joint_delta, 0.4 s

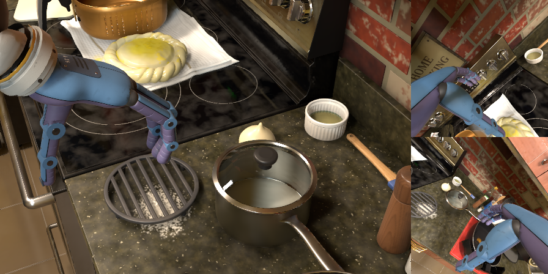R joints 152 81 -97 107 95 -98 26, 528 -575 1264, 0 0 -100, 100 -1 0, 109, tips 15 -20 141, 23 103 142, 6 103 142, -11 104 137. L joints 114 14 -68 69 65 -97 49, 876 -17 1242, 0 0 -100, -100 0 0, 116, tips 15 27 139, 23 -111 142, 6 -111 142, -10 -112 137. Torso joints 235. Camera 452 -1045 1688, 30 70 -65, 91 -41 -2

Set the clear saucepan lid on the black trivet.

R424460486500451591549469t500517501i500483500m500483500r500483500 L500500500500500500500500
